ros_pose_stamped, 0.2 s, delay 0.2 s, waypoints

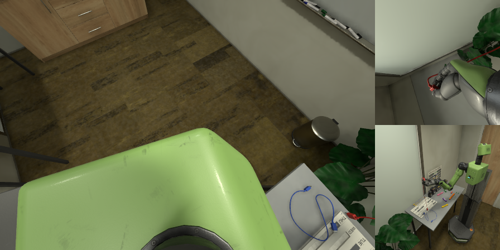R 634 -216 632, 62 30 73, 77 -42 -48, 6, tips 15 36 125, 24 57 126, 6 58 126, -10 43 56. Base. Head 72 69. Camera 68 53 833, 12 34 -93, 95 -32 0
pose: {position: {x: 0.6341, y: -0.2159, z: 0.6323}, orientation: {x: -0.365, y: 0.060, z: -0.760, w: 0.534}}
gripper: {position: 0.0065}
thumb: {thumb_x: 0.0148, thumb_y: 0.0359, thumb_z: 0.1246}
index: {index_x: 0.0239, index_y: 0.0573, index_z: 0.1261}
middle: {middle_x: 0.0059, middle_y: 0.0575, middle_z: 0.1255}
ring: {ring_x: -0.0100, ring_y: 0.0430, ring_z: 0.0557}
base: {forward: 0.0000, left: 0.0000, turn_left: 0.000}
head: {pan: 1.248, tilt: 1.199}

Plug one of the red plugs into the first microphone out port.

pose: {position: {x: 0.5874, y: -0.1734, z: 0.6192}, orientation: {x: -0.322, y: 0.074, z: -0.750, w: 0.572}}
gripper: {position: 0.0000}
thumb: {thumb_x: 0.0167, thumb_y: 0.0573, thumb_z: 0.1162}
index: {index_x: 0.0215, index_y: 0.0454, index_z: 0.1218}
middle: {middle_x: 0.0052, middle_y: 0.0471, middle_z: 0.1202}
ring: {ring_x: -0.0099, ring_y: 0.0426, ring_z: 0.0560}
head: {pan: 1.232, tilt: 1.196}
